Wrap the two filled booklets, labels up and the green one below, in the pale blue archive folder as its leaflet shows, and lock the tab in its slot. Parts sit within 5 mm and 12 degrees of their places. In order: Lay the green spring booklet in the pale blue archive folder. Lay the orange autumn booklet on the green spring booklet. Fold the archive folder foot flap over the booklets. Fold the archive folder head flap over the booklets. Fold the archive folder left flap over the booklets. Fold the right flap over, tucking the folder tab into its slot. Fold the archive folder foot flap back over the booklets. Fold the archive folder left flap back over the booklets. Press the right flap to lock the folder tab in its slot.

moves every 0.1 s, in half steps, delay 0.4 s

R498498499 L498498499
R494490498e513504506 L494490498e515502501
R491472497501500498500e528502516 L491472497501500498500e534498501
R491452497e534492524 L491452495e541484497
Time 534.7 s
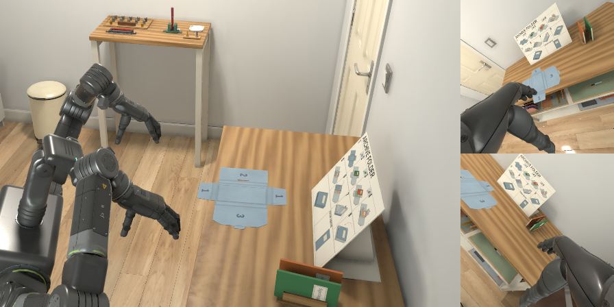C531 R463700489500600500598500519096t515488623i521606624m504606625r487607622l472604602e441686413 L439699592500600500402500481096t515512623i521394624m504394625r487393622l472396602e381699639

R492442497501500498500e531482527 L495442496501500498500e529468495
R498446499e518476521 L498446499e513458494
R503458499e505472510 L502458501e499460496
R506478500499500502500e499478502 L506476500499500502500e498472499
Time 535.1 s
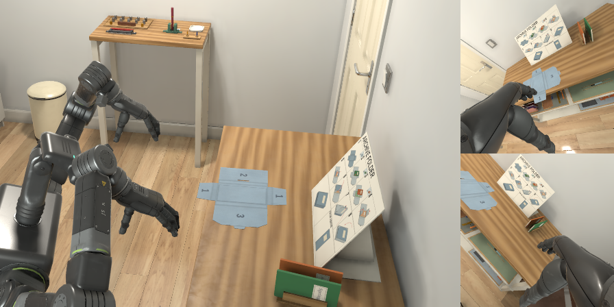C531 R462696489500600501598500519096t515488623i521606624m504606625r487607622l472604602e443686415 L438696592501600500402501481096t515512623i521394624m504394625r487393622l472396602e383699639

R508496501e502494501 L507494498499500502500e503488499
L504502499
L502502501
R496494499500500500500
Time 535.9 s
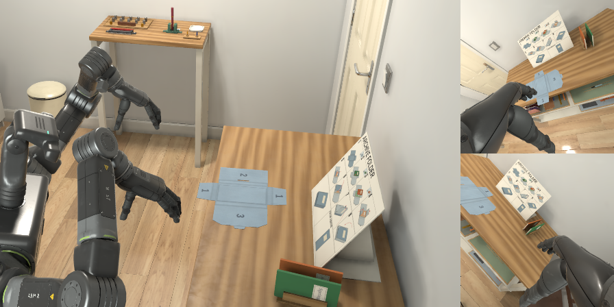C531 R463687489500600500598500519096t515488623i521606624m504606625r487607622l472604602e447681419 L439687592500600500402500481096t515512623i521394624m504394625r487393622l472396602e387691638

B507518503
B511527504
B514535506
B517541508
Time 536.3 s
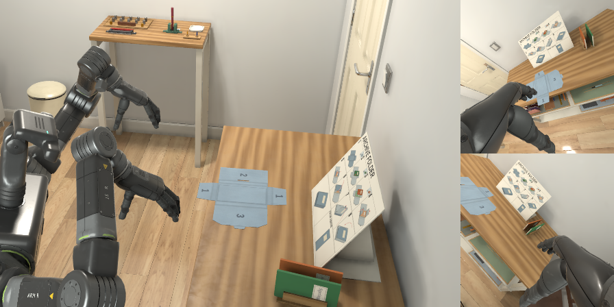C531 R463687490500600501598500519096t515488623i521606624m504606625r487607622l472604602e447681419 L439686592500600500402500481096t515512623i521394624m504394625r487393622l472396602e387691638

B520548509
B522554510
B523559511
B525563512
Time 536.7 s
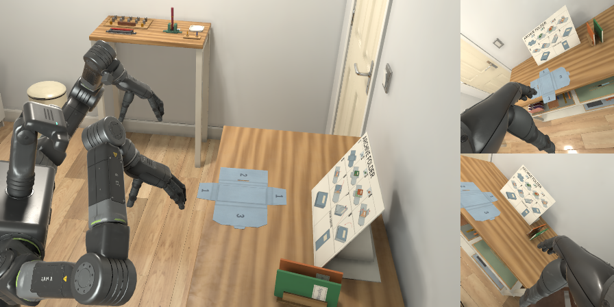C531 R466687504500600500598500520096t515488623i521606624m504606625r487607622l472604602e450681431 L440686606500600500402500479096t515512623i521394624m504394625r487393622l472396602e387691650

B527566512
B527567512
B527568513
B527568513
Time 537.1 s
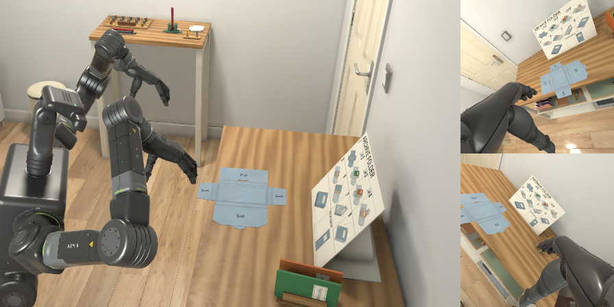C531 R471687531499600501597500523096t515488623i521606624m504606625r487607622l472604602e457681457 L442686633500600500403500476096t515512623i521394624m504394625r487393622l472396602e387691673

B527567512
B526564512
B525560511
B523556510
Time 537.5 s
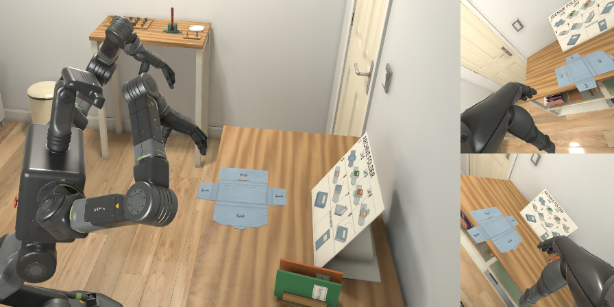C531 R475687570499600500596500527096t515488623i521606624m504606625r487607622l472604602e465681498 L443686670500600500404500472096t515512623i521394624m504394625r487393622l472396602e386691712

B521552509
B518545509
B515538508
B512530506
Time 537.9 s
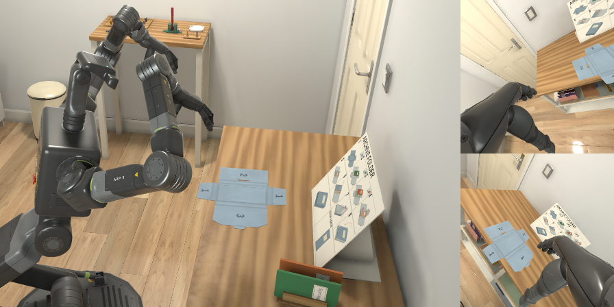C531 R478687598500600500595500530096t515488623i521606624m504606625r487607622l472604602e470681522 L442687697500600500405500470096t515512623i521394624m504394625r487393622l472396602e385691733

B509523504
B506514502
hold
hold
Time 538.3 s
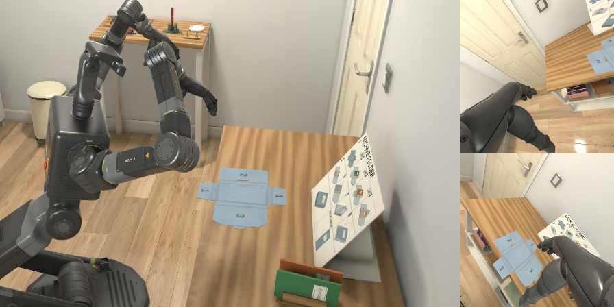C531 R479687620500600500595500532096t515488623i521606624m504606625r487607622l472604602e473681545 L441687718500600500405500467096t515512623i521394624m504394625r487393622l472396602e383691754

hold
hold
hold
hold
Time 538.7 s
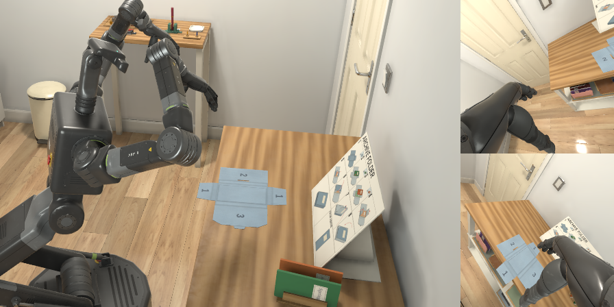C531 R480687626500600500594500533096t515488623i521606624m504606625r487607622l472604602e474681553 L441687724500600500406500467096t515512623i521394624m504394625r487393622l472396602e383690762

hold
hold
hold
hold
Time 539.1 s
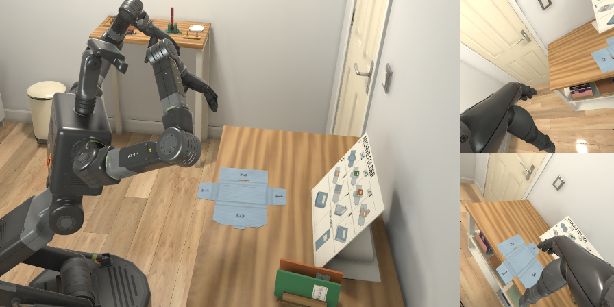C531 R480687625500600500594500533096t515488623i521606624m504606625r487607622l472604602e474681553 L441686723500600500406500467096t515512623i521394624m504394625r487393622l472396602e383691762

Ri501500500r500492501l500499501
Ri502500500m501500500r500462496l502480507
Rm502500500r502437471l505448498
Ri502500500m502500500r502447450l507438471
Rr502474452l505459452
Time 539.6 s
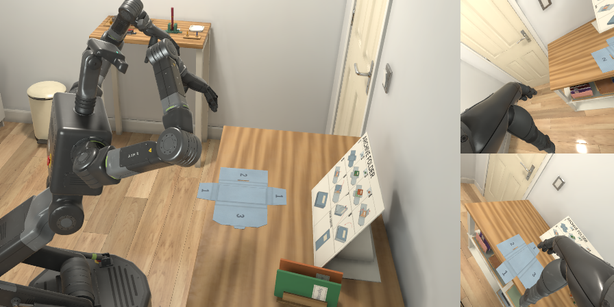C531 R480687625500600500594500533096t515488623i521606624m504606625r487606622l472604602e474681553 L441686723500600500406500467096t515512623i521394624m504394625r487393622l472396602e383691762

Rr501496473l502486462
Rl500500483
hold
Rr500500499l500501498 Lm500501500
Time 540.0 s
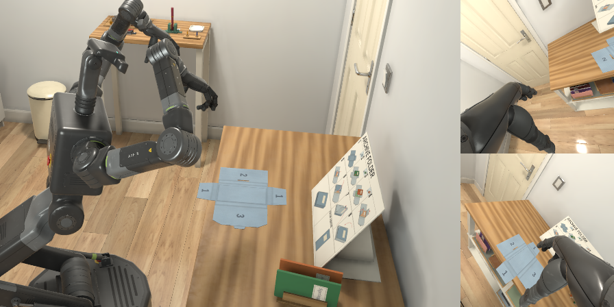C531 R480687625500600500594500533096t515488623i523605624m506606625r489544594l477552599e474681553 L441686724500600500406500467096t515512623i521394624m504394625r487393622l472396602e383691762

Rr500500499l501501499 Li498500500m500515500r500508501l500501501
Rl501501499 Li496500500m500547485r500538496l502520507
Li495500500m501555465r502563471l505552498
Lm502541453r502553450l507562471
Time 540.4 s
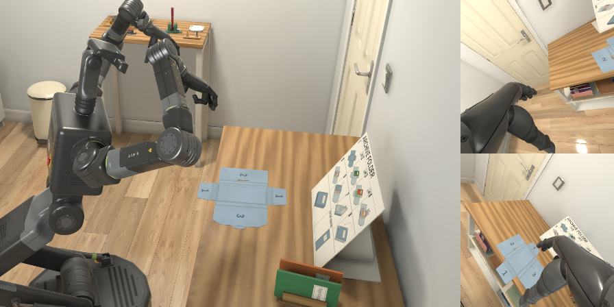C531 R480687625500600500594500533096t515488623i524605624m506606625r490540567l478538561e474681553 L441686724500600500406500467096t515512623i521394624m504394625r487393622l472396602e383691762

Li498500500m502517465r502526452l505541452
Lm501505483r501504473l502514462
Ll500500483
hold
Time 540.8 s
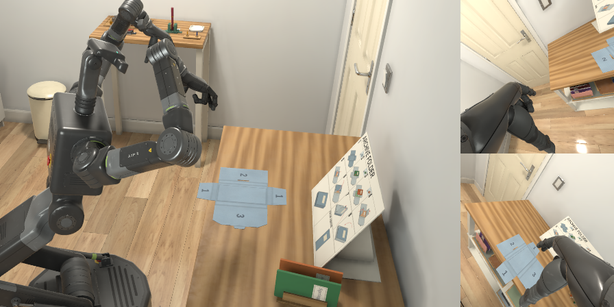C531 R480687625500600500594500533096t515488623i524605624m506606625r490540566l479539560e474681553 L441686724500600500406500467076t515512623i517395624m505447601r488447606l475435607e383691762

Lm500500499r500500499l500499498
R501498496500498500500 Lr500500499l501499499
R504500495497496501500 Ll501499499
R509502491495492503500e496500492
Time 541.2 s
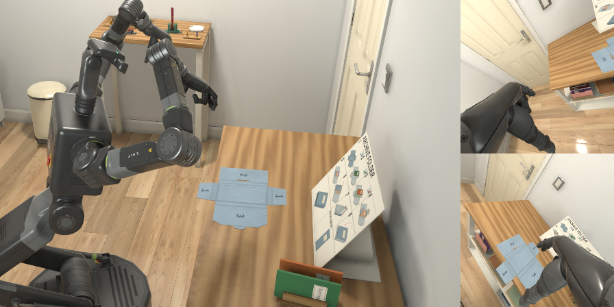C531 R480687625500600500594500533096t515488623i524605624m506606625r490540566l479539560e474681553 L441686724500600500406500467072t515512623i515394624m506457575r490460567l478462561e383691762

R515502488492488504500e492498485
R520502484492486504500e490498480
R525502481490482505500e491502476
R531504477490478505500e490504473
R537504472490476505500e489504471
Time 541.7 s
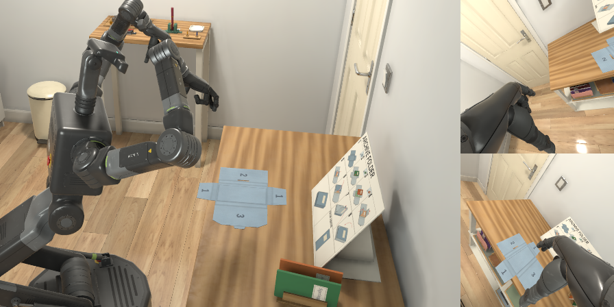C531 R481687624498600498593502536096t515488623i524605624m506606625r490540566l479539560e474681553 L441687724500600500406500467072t515512623i515394624m506456574r490460566l479461560e383691762

R543506466492474506500e486506466
R549508461492470506500e485508463
R555508455495468503500e482510460
R559508448497466501500e480512458
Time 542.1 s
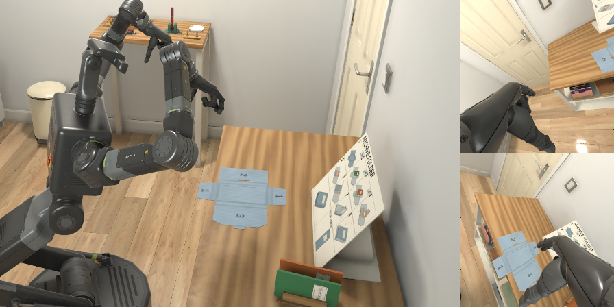C531 R488688620495599490586509549096t515488623i524605624m506606625r490540566l479539560e471681547 L441686724500600500406500467072t515512623i515394624m506456574r490460566l479461560e383691762

R564510441500466500500e478512457
R570512435501464496500e477512456
R573514427503464492500e475516456
R577516420506464487500e477520456
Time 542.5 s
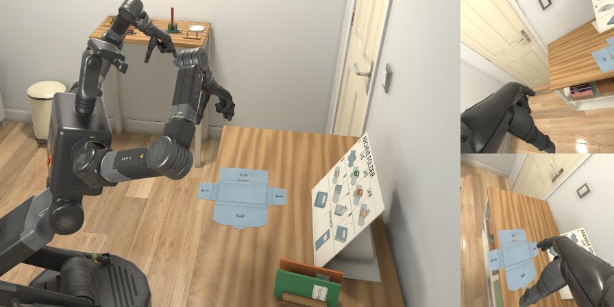C531 R497690613495599485576514564096t515488623i524605624m506606625r490540566l479539560e469682542 L441687724500600500406500467072t515512623i515394624m506456574r490460566l479461560e383691762

R580520413508466484500e473522455
R580524404507470479500e471524454
R579528396506472475500e472524457
R578530391507474473500e471528459
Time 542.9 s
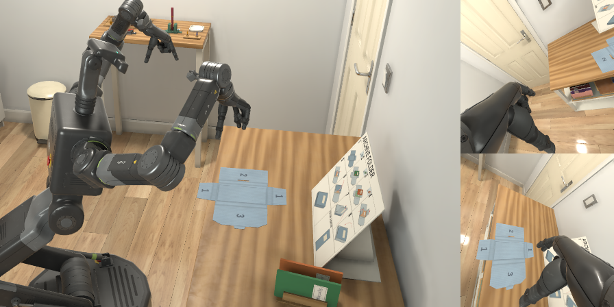C531 R511693600501599485559511580096t515488623i524605624m506606625r490540566l479539560e464685533 L441686723500600500406500467072t515512623i515394624m506456574r490460566l479461560e383691762

R576536384504478468500e471532459
R571540380502482467500e472532463
R566542377499486464500e471530465
R559546374497488465500e475534468
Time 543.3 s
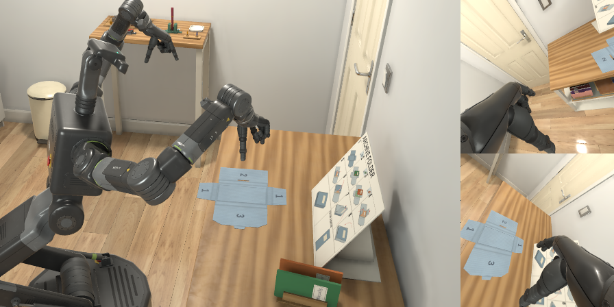C531 R527698581517598492542500591096t515488623i524605624m506606625r490540566l479539560e459689525 L441686723500600500406500467072t515512623i515394624m506456574r490460566l479461560e383691762

R552548376493490464500e474534470
R542550379490494465500e475532473
R537550382488498466500e478532476
R529550387487500470500e482530479
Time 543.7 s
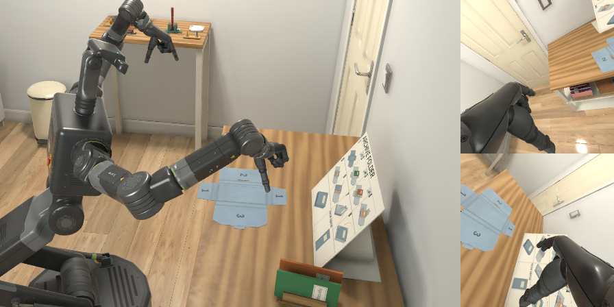C531 R542706557539592497530491595096t515488623i524605624m506606625r490540566l479539560e454695517 L442686723500600500406500467072t515512623i515394624m506456574r490460566l479461560e383691762

R522548396485500474500e480526483
R513546403485502476500e480524483
R509540415485502480500
R506538424487502483500
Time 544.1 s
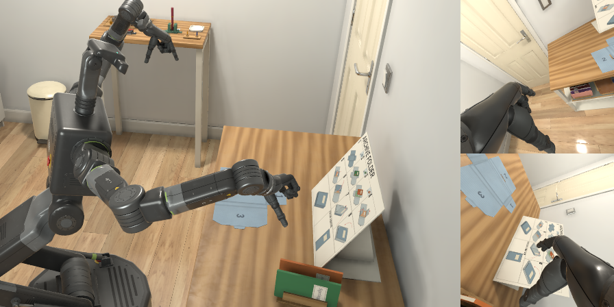C531 R551716533558581493525491596096t515488623i524605624m506606625r490540566l479539560e449702512 L441686723500600500406500467072t515512623i515394624m506456574r490460566l479461560e383691762

R504532438487502487500
R501526452489502490500
R499516466492502493500
R497508478496502494500
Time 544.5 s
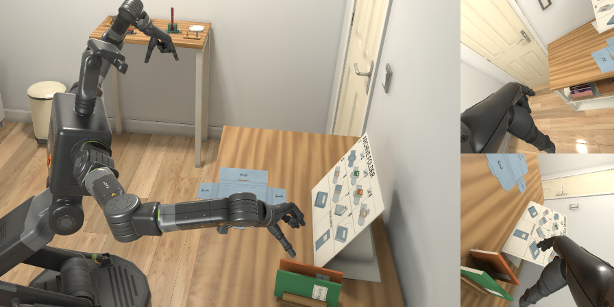C531 R555725514569571485524496597096t515488623i524605624m506606625r490540566l479539560e445707509 L441686723500600500406500467072t515512623i515394624m506456574r490460566l479461560e383691762

R497502491
hold
hold
hold
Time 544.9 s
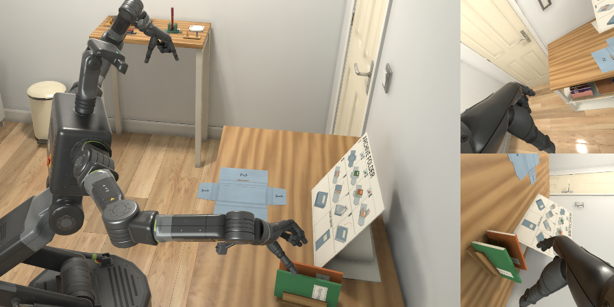C531 R556730505573565480525501597096t515488623i524605624m506606625r490540566l479539560e444710508 L442686723500600500406500467072t515512623i515394624m506456574r490460566l479461560e383691762

hold
hold
R497494503
R495492503
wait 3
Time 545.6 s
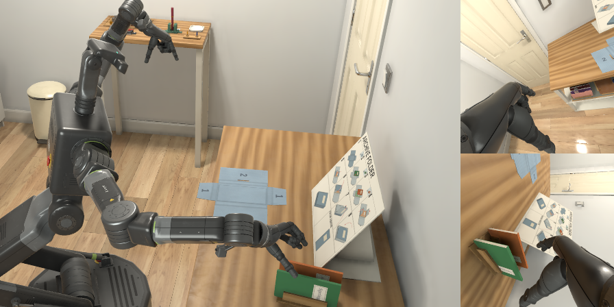C531 R556731504574564479526501597096t515488623i524605624m506606625r490540566l479539560e443711507 L442686723500600500406500467072t515512623i515394624m506456574r490460566l479461560e383691762

R497518503t500503501i500494501m500497500 L508516490501506498500t500497501i500502501e493502502
R497538503t500508501i500489501m500492500 L518534478499514496500t500492502i500508502e488508504
R497546501498500499500t500512501i500486501m500488500 L532558462499522496500t500489501i500512501e496518507
R497530501t500512500i500488500m500488500 L539572452500528494500t500488500i500511500
R497516501t500511500i500489500m500488500 L545584446501532492500t500491498i500507498
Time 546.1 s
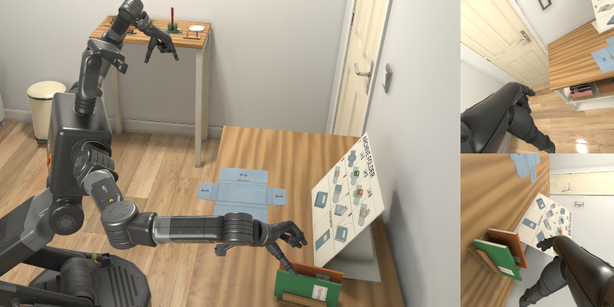C531 R555730504574564480526501597096t515488623i524605624m506606625r490540566l479539560e443712507 L442686723500600500406500467072t515512623i515395624m506456574r490460566l479461560e383691762

Rt500512500i500489500m500488500 L545584446499534491500t500491493i500508490
Rt500514500i500489500m500488500 L546584444499534491500t500493492i500505492
Rt500512500i500488500m500488500 L546584444499534491500i500504492
Rt500511500i500488500m500488500 L549584442501532492500t500496492i500503493
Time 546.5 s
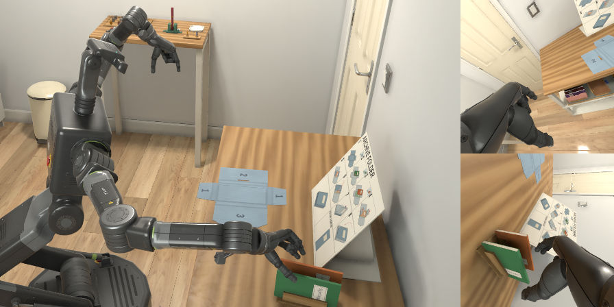C531 R555738504574564479526502597078t515500624i524590626m506594625r490540566l479539560e442714506 L447696716503600500402503479053t515501625i516408626m506456574r490460566l479461560e382694763

Rt500509500i500488500m500488500 L548582444501532492500t500496498i500504499l500500499
Rt500509500i500494500m500489500 L542576449501530492500t500487497i501511498m500500497r500500497l500500498
Rt500509500i500496500m500495500 L535566457498526493500t499499498i499500499m500500501r500501500l500501500
Rt500503500m500496500 L525548468497518495500m500500501r500500501l500500501
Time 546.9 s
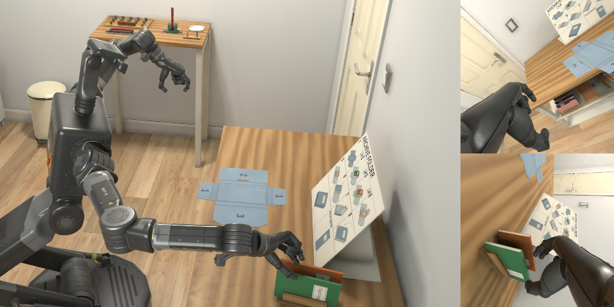C531 R555739504574564479526502597048t515515624i524576626m506579625r490540566l479539560e442714506 L457713705508600499400508502039t516491617i516416617m506456574r490460566l479461560e387701764

Rt500503500 L517530480499512496500t500506498l500500501
Rt500505499i499496499m500496499r500500499l500500499 L507514492i500498499
Rt500502500i500500499m500499500r500500499
Rr500500501 L497498501
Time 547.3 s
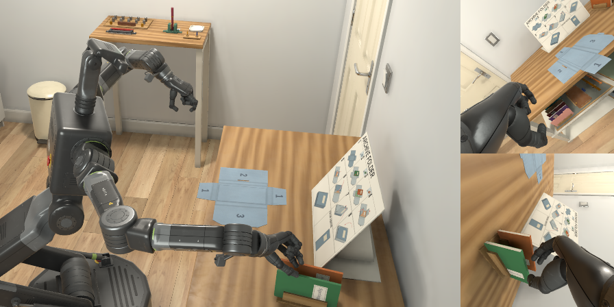C531 R555739504574564479526502597024t515527624i524565626m506566625r490540566l479539560e442714506 L467730694512599497404512523029t515483612i516422613m506457574r490460565l479461559e395710763

Ri500502500m500501500r500500501
Rl500500501
hold
hold
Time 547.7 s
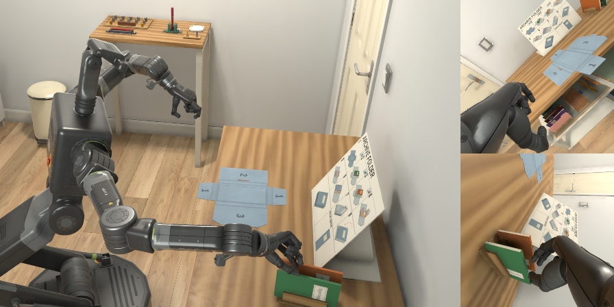C531 R555739504574564479526502597017t515530624i523562625m506563625r490540566l479539559e442714506 L469732692513599497405514527035t515488611i515419612m506456574r490460566l479461560e396711763

L495496503
hold
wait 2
R514514496
R530530491e536484518
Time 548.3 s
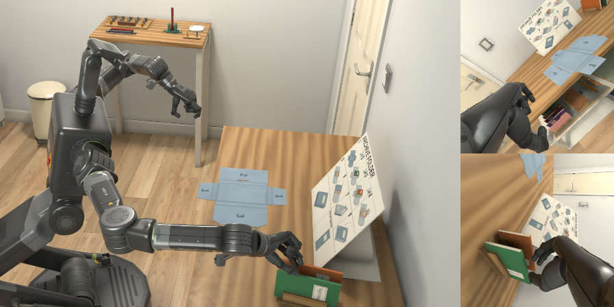C531 R555739504574564479526502597020t515529624i523565625m506564625r490540567l479539560e442714506 L469732692513599497405514527035t515488611i515419612m506456574r490460566l479461560e396711763

R533540490e541490522
R525534494e534502520 Le505504497
R511516497 Le498494499
R502502501
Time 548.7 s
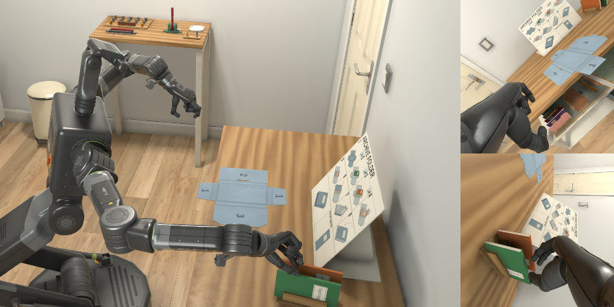C531 R556739504574564479526502597020t515529624i523565625m506564625r490540567l479539560e442713507 L468732692513599497405514527035t515488611i515419612m506456574r490460566l479461560e396711763

hold
hold
hold
R497500501t500505500i500496500m500496500
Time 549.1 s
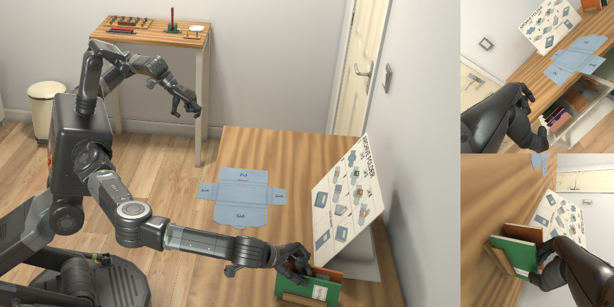C531 R562746502574564479526502597020t515529624i523565625m506564625r490540567l479539560e449712510 L469732692513599497405514527035t515488611i515419612m506456574r490460566l479461560e396711763

R498500499 L497498501
R500500500t500505500i500496500m500496500
Rt500505500i500496500m500495500
R499500502t500505500i500496500e505506504
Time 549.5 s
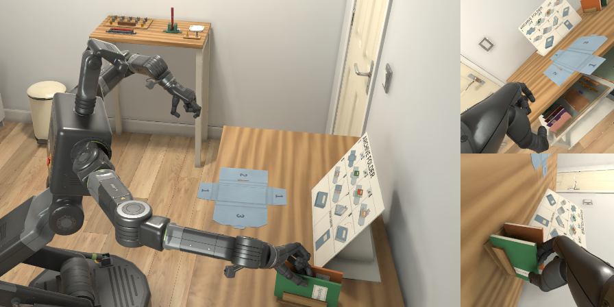C531 R562746502574564479526502597020t515530624i523564625m506564625r490540567l479539560e449712510 L468732692513599497405514527035t515488611i515419612m506456574r490460566l479461560e396711763

R500500500t500505500i500496500m500495500e505508504
R500502500t500501500i500496500m500498500e505508504
R500500500t500502499i500499500m500499500e506506506
Rt501510497i499497499m500497498r500500499l500500499
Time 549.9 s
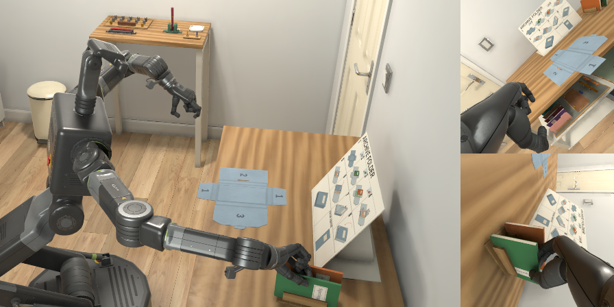C531 R562747502574564479526502597009t515535625i523560625m506559625r490540567l479539560e450712511 L468732692513599497405514527035t515488611i515419612m506456574r490460566l479461560e395711763

R498494499t502518493i499494497m500493496r500500497l500500497
R497484501t503523491i498491496m499490495l501500497
R497470501t503521491m499490495r500500497
R497444503i498490496r500500497l501501498
